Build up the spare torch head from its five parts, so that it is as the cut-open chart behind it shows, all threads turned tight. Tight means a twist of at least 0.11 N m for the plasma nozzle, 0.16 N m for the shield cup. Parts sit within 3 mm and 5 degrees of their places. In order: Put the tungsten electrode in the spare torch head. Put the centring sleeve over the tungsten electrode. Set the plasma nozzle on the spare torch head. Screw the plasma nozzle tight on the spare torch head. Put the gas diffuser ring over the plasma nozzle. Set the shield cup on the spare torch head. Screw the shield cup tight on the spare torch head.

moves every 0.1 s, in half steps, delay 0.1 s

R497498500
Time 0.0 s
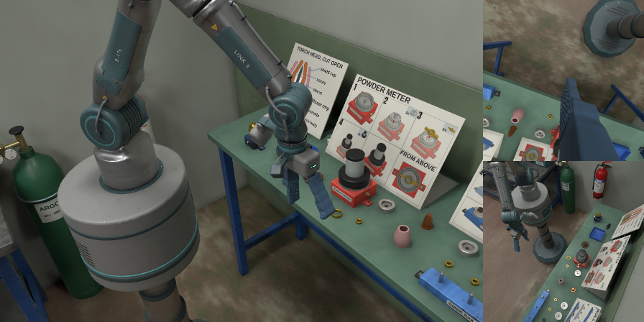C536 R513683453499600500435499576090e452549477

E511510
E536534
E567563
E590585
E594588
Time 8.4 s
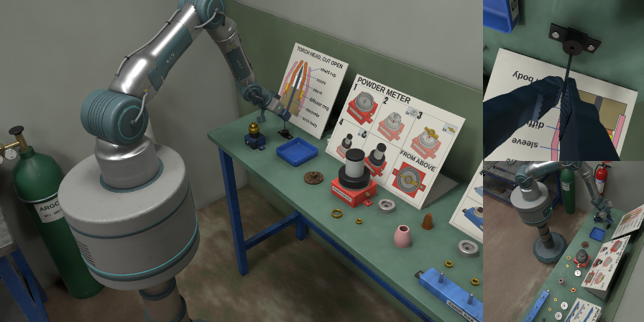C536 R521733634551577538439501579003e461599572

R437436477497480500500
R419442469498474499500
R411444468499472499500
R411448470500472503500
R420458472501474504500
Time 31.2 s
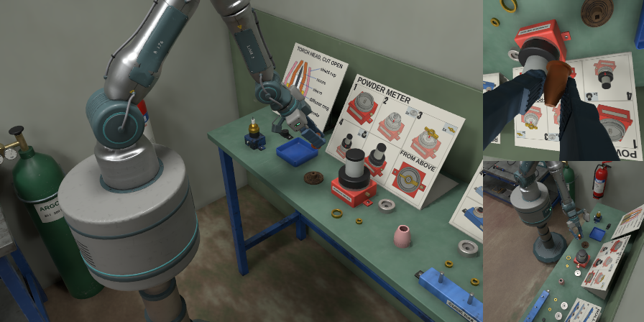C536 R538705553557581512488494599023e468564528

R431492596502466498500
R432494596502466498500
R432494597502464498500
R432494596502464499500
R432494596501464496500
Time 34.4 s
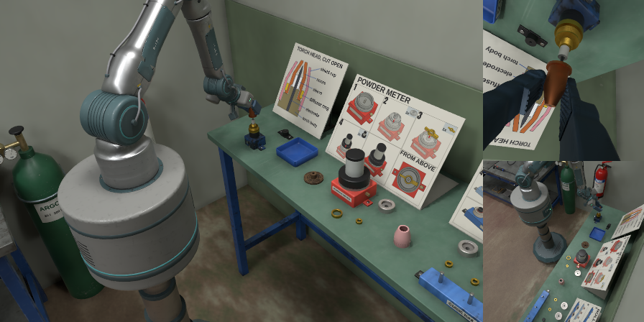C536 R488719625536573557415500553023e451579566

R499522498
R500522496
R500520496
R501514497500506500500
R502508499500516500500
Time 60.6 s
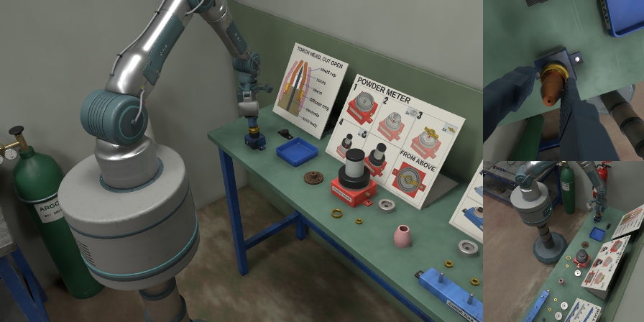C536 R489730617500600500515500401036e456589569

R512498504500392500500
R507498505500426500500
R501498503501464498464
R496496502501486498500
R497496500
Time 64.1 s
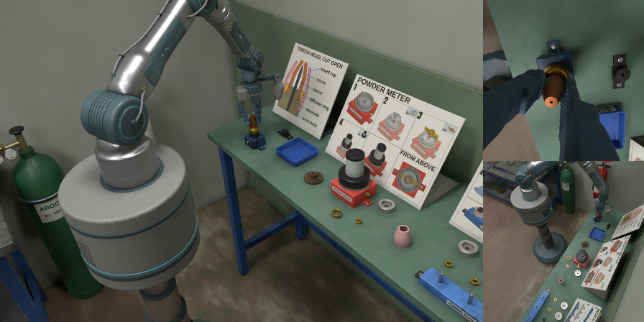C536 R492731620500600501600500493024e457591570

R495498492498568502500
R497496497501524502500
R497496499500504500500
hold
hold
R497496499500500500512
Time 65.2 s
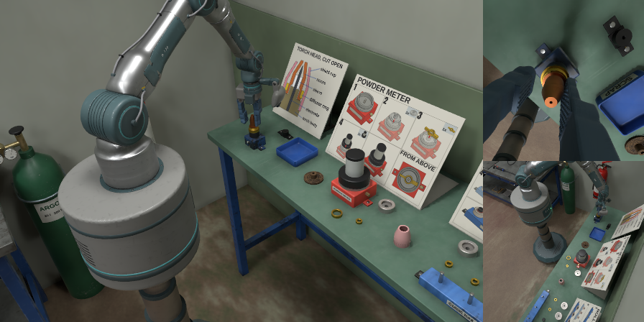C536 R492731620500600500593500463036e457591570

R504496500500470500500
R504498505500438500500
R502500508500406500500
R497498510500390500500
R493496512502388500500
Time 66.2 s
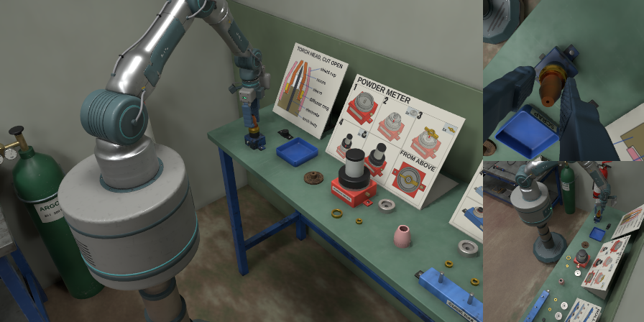C536 R489731624500600500524500597036e456593572

R485496498500388500500
R486498494500390500500
R487498492500390500500
R487496488500388500500
R490496486500394500500
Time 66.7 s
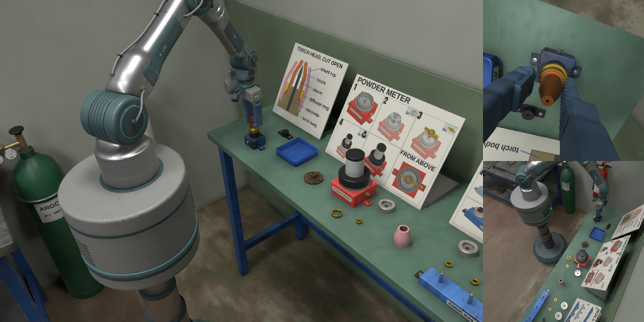C536 R486731623500600500427500569036e454591572

R498498486500428500500
R504498491500464500464
hold
R501496497500498500500
hold
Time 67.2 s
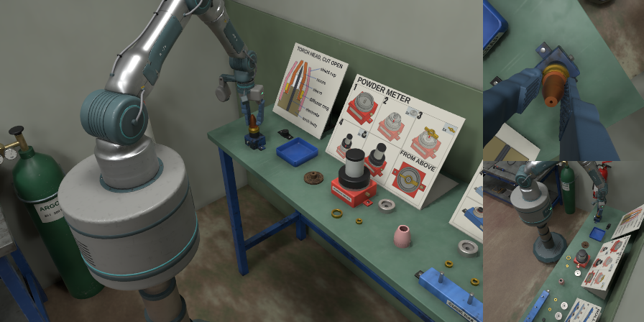C536 R486731622500600500408500539024e454590572

R501496497500508500500
R503496501500550500500
R506496504500594500500
R508496505500614500500
R508496503500618500500
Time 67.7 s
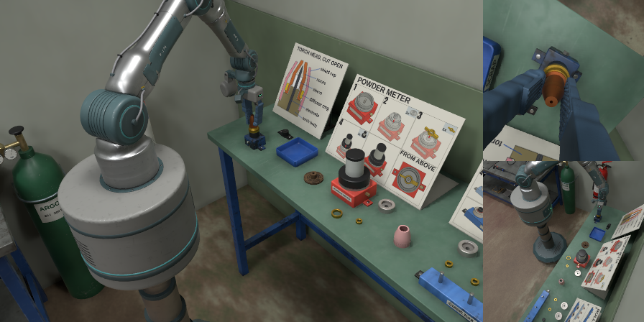C536 R487731623500600500444500583024e455591572

R510496499500618500500
R510496497500618500500
R509496495500618500500
R507496493500618500500
R508496491500620500500
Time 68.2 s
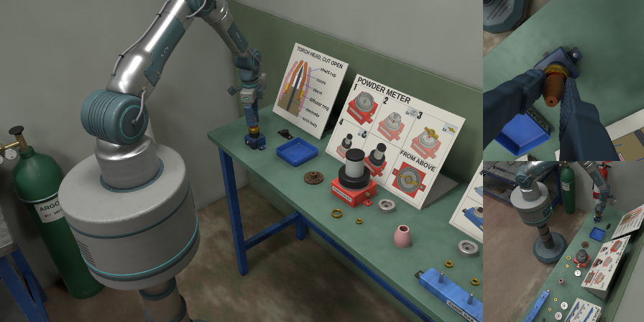C536 R490731623500600500550500587024e456592572

R507496489500620500500
R506496486500618500500
R504498483500618500500
R499498480500620500500
R497498481500612500500
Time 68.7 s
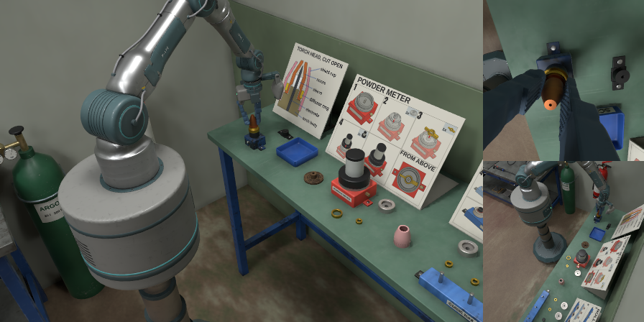C536 R492731621500600500600500493025e457591570

R495498484500570502500
R493498490500524500500
hold
R496498495498500501500
hold
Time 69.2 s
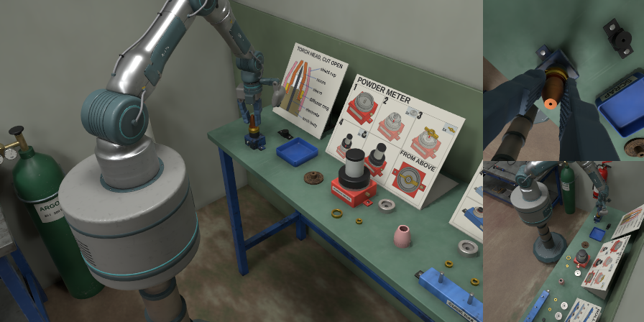C536 R492731620500600501593500463024e457591570

hold
R496498495498500501515
hold
R496498495500500500500
hold
hold
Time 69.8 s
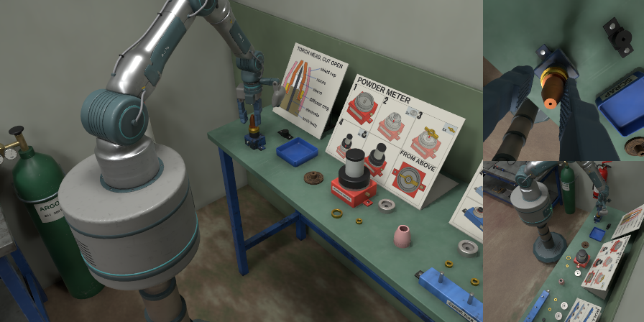C536 R492731620500600500593500462039e457591570

hold
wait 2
R498478494
R500454494
R503424492500496500500
R508410484501490497500
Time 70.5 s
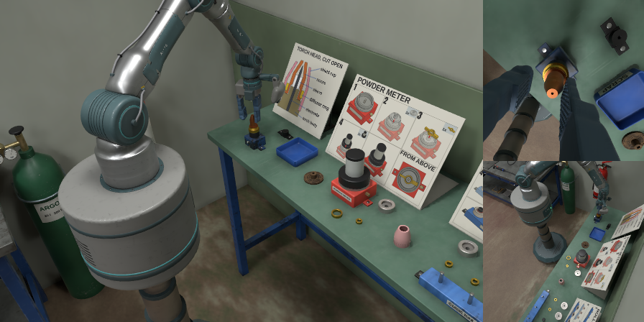C536 R492722619500600500593500463039e456585567

R523428456502474495500
R539456428504458492500
R549480412505448488500
R551492408505446485500
R551496409502446484500
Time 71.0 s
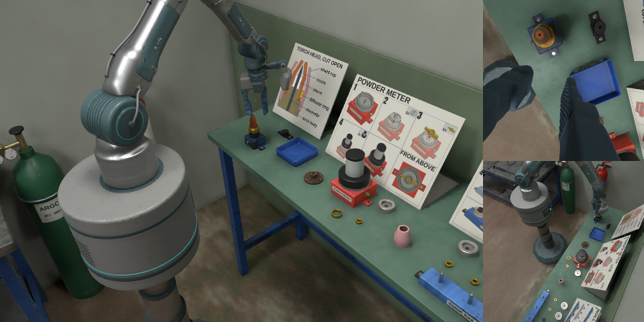C536 R502711601508600506600492500039e457571553

R551496408500446482508
R551498407500446480500
R551498407498446479500
R551498405497446478500
R551496407496448476500
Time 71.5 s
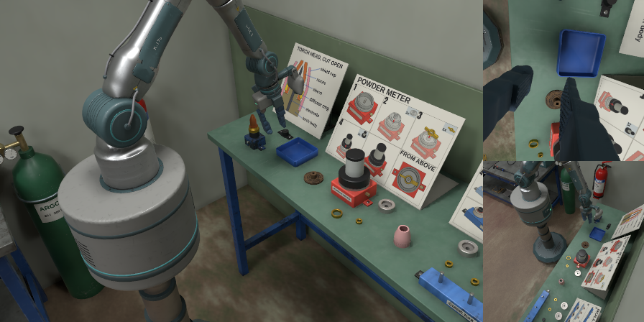C536 R516711577521597514584475549039e464566539

R551496405494450475500
R552496404490450473500
R555496404488452471500
R558494401485454470500
R559492400482456468500
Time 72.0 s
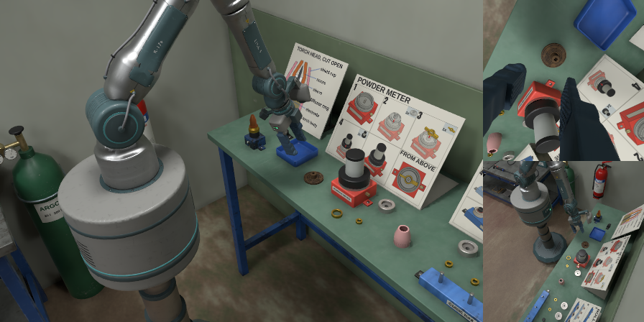C536 R531711551537591519544465582047e471565524

R557494400479458468500
R555494404477460467500
R551498408475462467500
R547508414474464469500
R543520424474468471500
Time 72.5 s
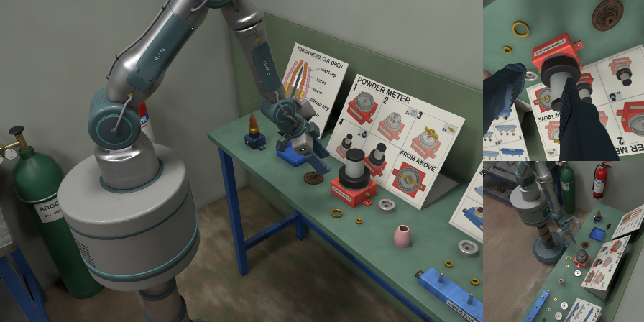C536 R545711526555581520499477597047e479568508

R532540443481478479500
R518556465487488487500
R506562486494496492500
R500560498
R496560500
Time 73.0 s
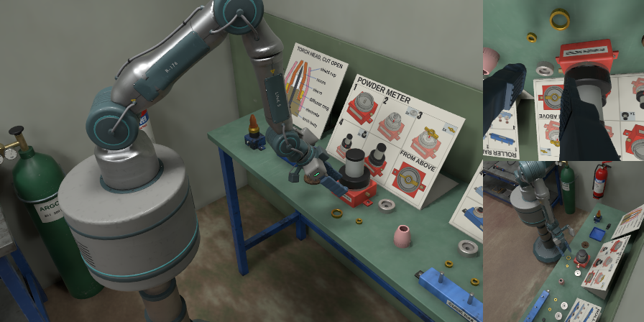C536 R551726517562576519486488598047e492583504

R498558500
R498552500
R496544500
R496526500
R496512500
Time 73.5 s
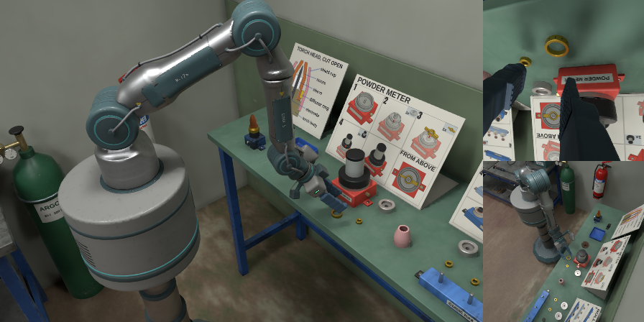C536 R550739517562576519486488598047e498595504

hold
hold
hold
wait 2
R496496504
hold
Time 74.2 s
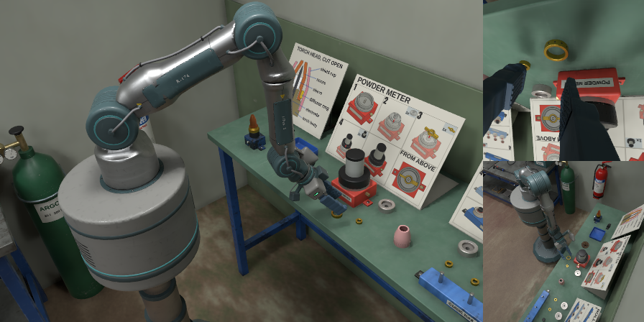C536 R550740517562576519486488598047e499596505

hold
hold
R500514502
R502530504500498498500
R504540504
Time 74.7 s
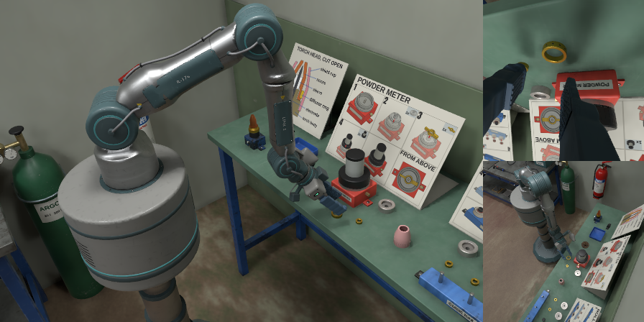C536 R551743518562576519485488598047e500599505

R502540502
R500530498
R498518496
R498506496
R496500498
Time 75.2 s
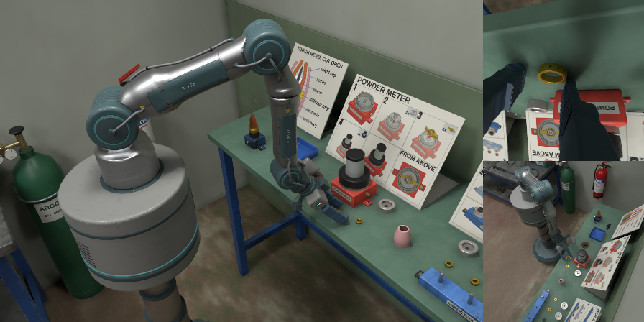C536 R552751518562576519485488598046e503607505

hold
R496498500500500500460
R496498500500500500460
R496498500500500500460
R498496500500500500465
hold
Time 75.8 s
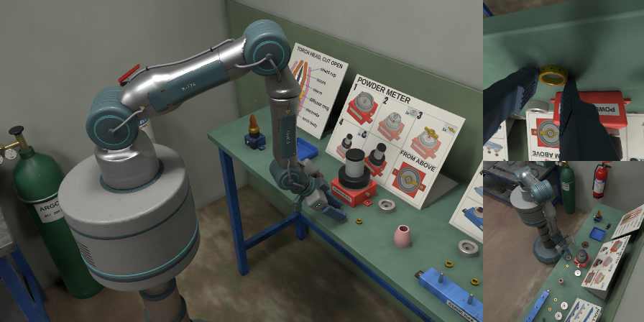C536 R552751518562576519485488598032e503607505

hold
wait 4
R496478502
R492456510
R476450535500494502500
R459454564498486506500
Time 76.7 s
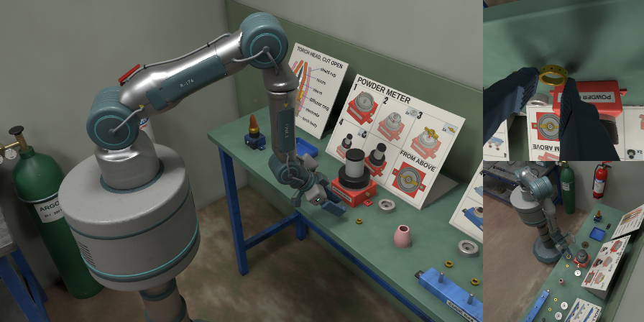C536 R550744521562576520483488598032e500600507

R448462585498482506500
R444468593499480506500
R443470593499480506500
R441470593499478506500
R441470594501478504500
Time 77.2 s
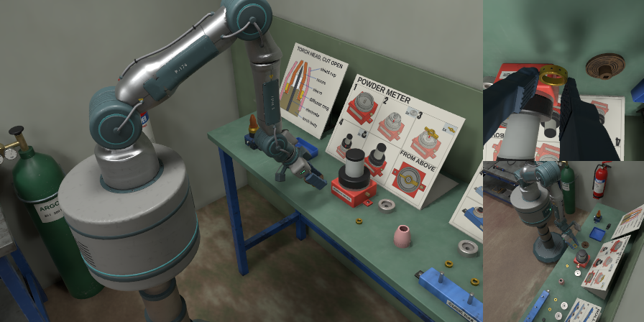C536 R535735545553580528467489594032e491589524

R440470594501478504500
R442470595499476502500
R441472594499476502500
R442470593502478501500
R443470593502478501500
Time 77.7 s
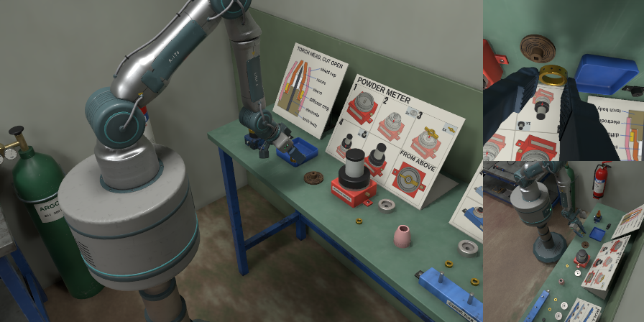C536 R520728571545581538449488585032e479581539

R443470592502476501500
R442470594503476499500
R442470593504478498500
R444470592504480498500
R444468592504480498500
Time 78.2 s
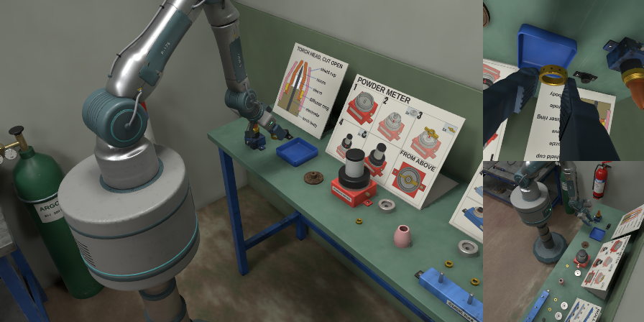C536 R505721596537580547432488573032e465576551

R444468593504478498500
R443470591505478497500
R444470589506480497500
R449476581506484497500
R458486568504486496500
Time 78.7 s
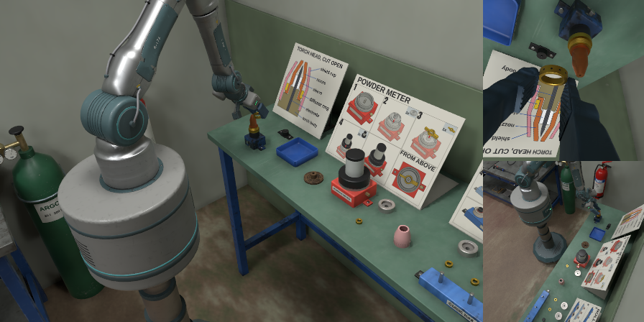C536 R490713621530577556420488559032e452573559

R476504539
R492516512503496500500
R500514497
R500508494
hold
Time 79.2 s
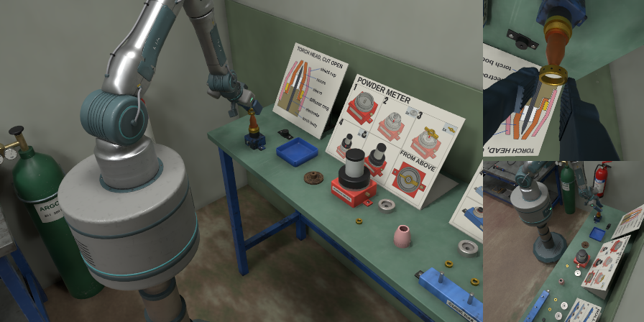C536 R487716626528576559418488556032e452577563

hold
hold
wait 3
R502498493
hold
hold
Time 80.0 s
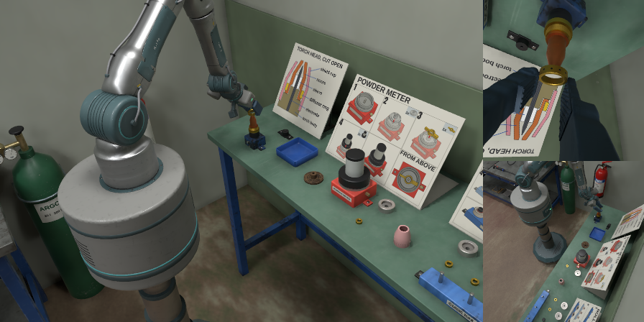C536 R488717626528576559418488556032e452577563

hold
R499504498
R499510498
R500514500
R499516498
R499516498502502499500
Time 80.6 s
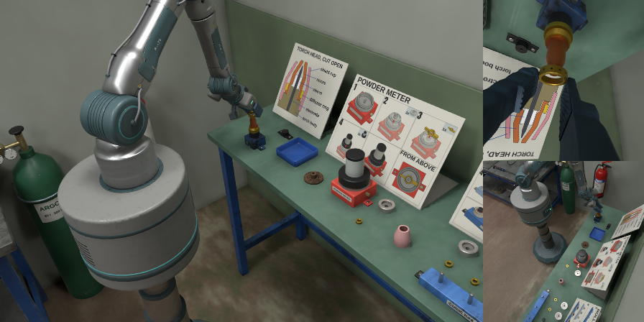C536 R488720626528576558418488556032e453580564

R500516497
R500520497500500500500
R500522497
R500524500
R500524500
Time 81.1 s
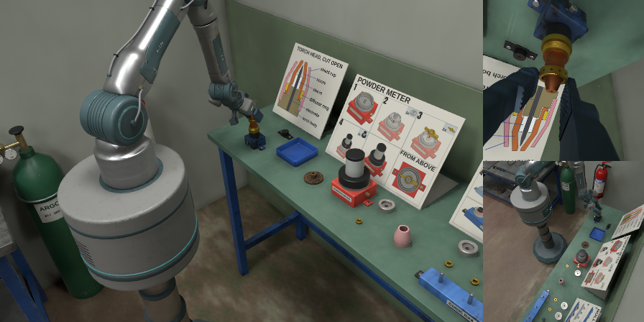C536 R487726626529576558418488556032e455585568

R500516500
R501512502
hold
hold
R500502500500500500512
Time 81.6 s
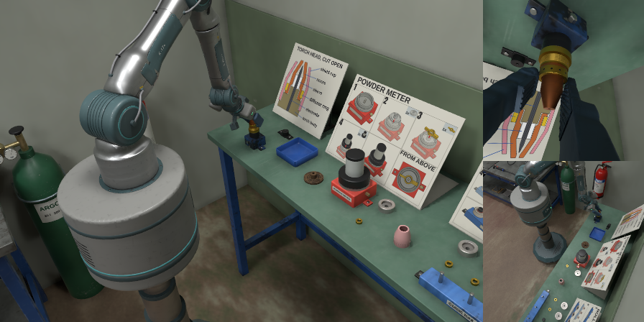C536 R487729626529576558418488556032e455587569

hold
hold
hold
R500498497
hold
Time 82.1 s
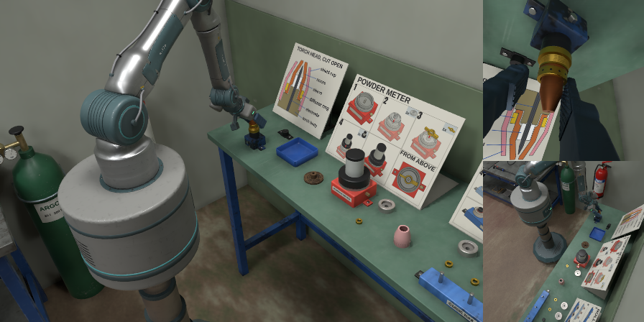C536 R488730626529576558418488556044e456588569

hold
hold
hold
R499476498
R496454498
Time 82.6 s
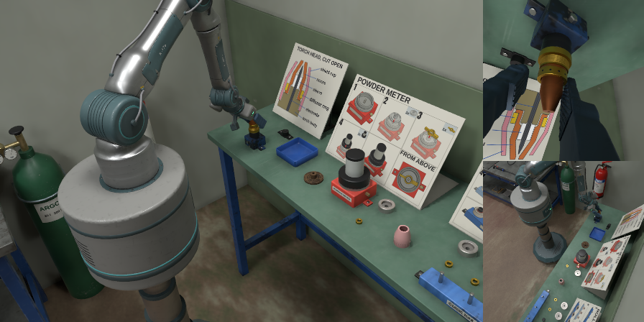C536 R488728626529576558418488556044e455586568

R499428493
R509420479498502501500
R531446450496510501500
R550486420494516502500
R560508406493518504500
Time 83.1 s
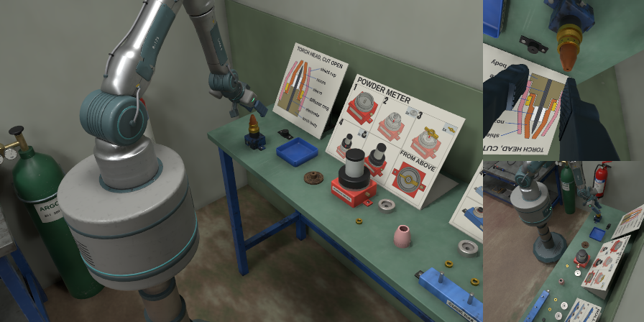C536 R493715617532578554422489562044e454574558

R562510402493520504500
R560508402493522501500
R560508403494522500500
R559508403494520500500
R559508404494522501517
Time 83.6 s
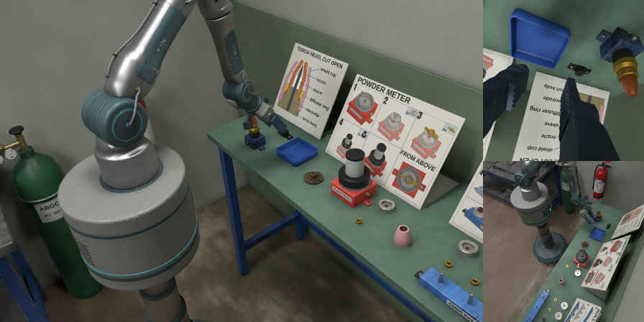C536 R510718591539581544435491575044e466573546

R559508404494522501500
R558508404496522502500
R558508404497522501500
R558508404496522500500
R559508405496522498500
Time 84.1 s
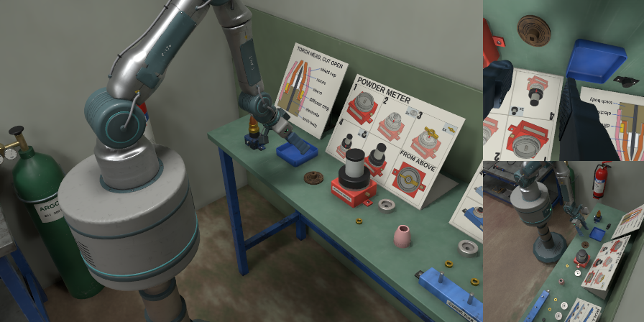C536 R526720565545583533452492587061e476574533

R560506404496524498500
R559506406497522497500
R558506407497522497500
R558506406497522497500
R558504407497520495500
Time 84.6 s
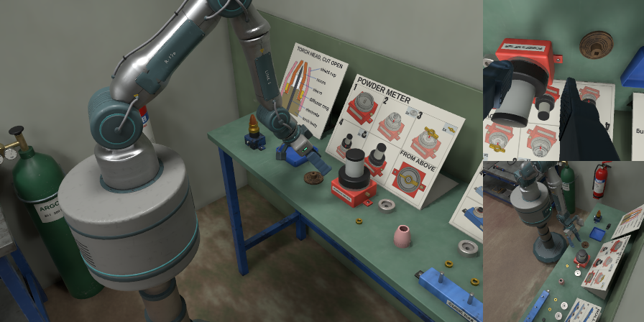C536 R542723539552583521470494595061e485577518

R557506405497520495500
R557506407497520493500
R557504407497520493500
R556504406497518493500
R557506407497518492500
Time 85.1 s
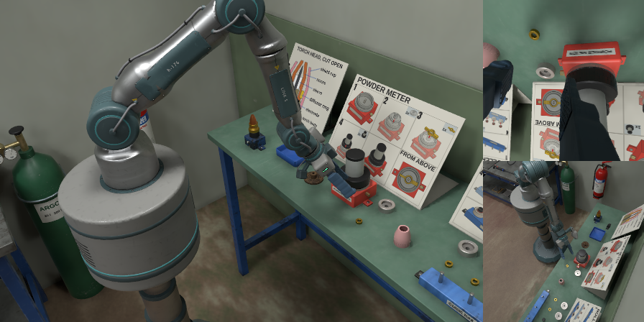C536 R559725514559580511487497599061e491582504

R558506406497518492500
R557504406499516492500
R557502407498516492500
R558504407496516490500
R561504418496514490500
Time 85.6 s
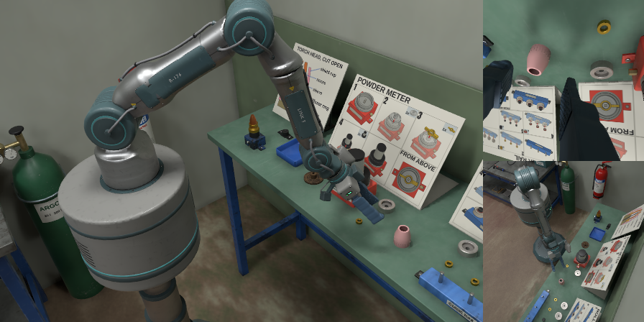C536 R575728488565576500502499600061e496590490

R573502460496510492500
R578500502498506494500
R556510525
R527520518
R507518510
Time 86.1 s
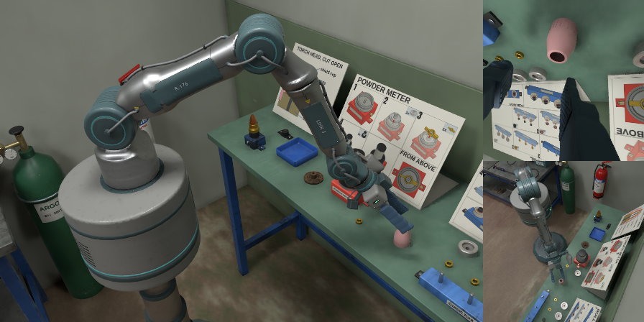C536 R591731485568574495507500600061e501600490

R500508504
hold
hold
R496498502
hold
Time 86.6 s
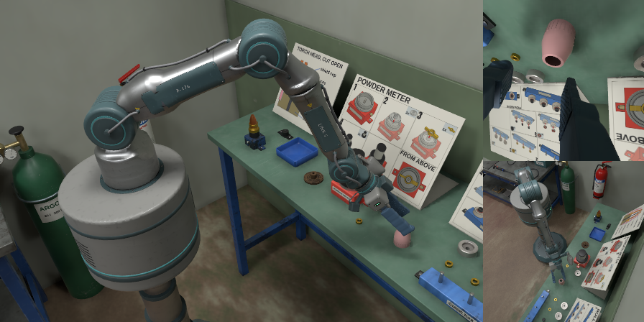C536 R591733485568573496506500600061e501601491

R498500502
R504510504
R508526503
R506538502
R500542500
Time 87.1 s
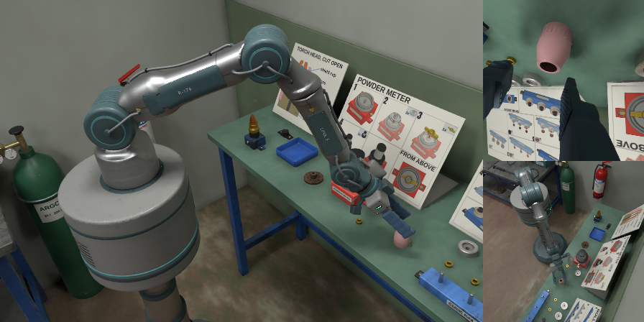C536 R593739486568573496506500600061e503607491

R496542500
R496540500
R496532498
R496520494
hold
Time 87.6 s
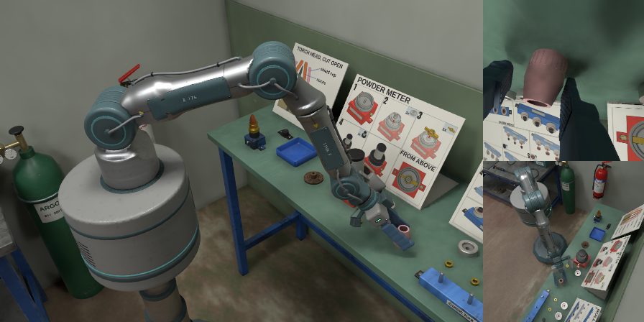C536 R593749485568573496506500600061e506616491

hold
R498496502
R498498502498498500460
R498498500500500500460
R498496500500500500460
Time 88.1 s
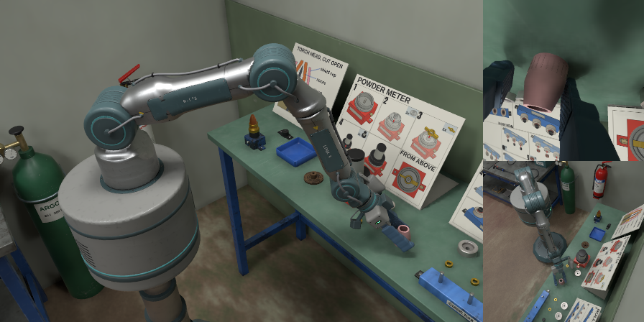C536 R593749485568573496506500600044e506616490

R496496500500500500460
R498496500500500500490
R498496500500500500490
R498496500500500500490
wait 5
R496496500
R494494502
hold
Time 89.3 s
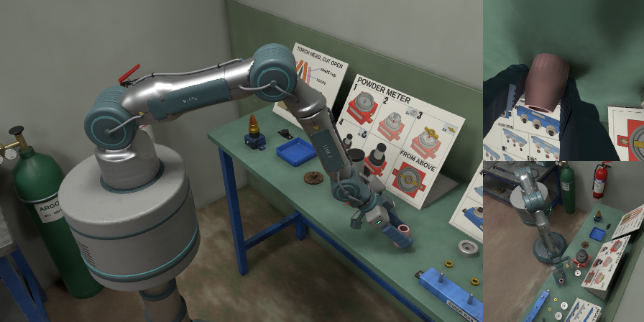C536 R593749485567574496506500600043e506616491

hold
hold
R496478500
R494454498
R486428493
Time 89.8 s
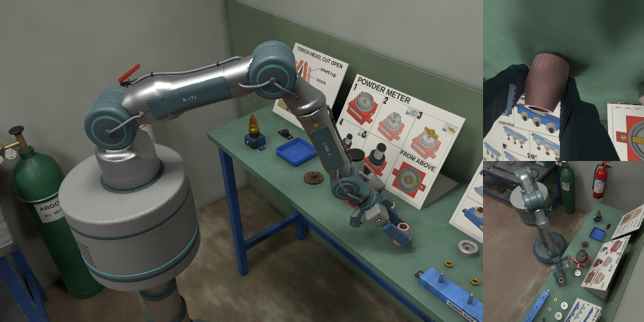C536 R592745485568574496506500600043e505612491

R477410487
R471400482
R467398480
R461400486500498500500
R454406501500496502500
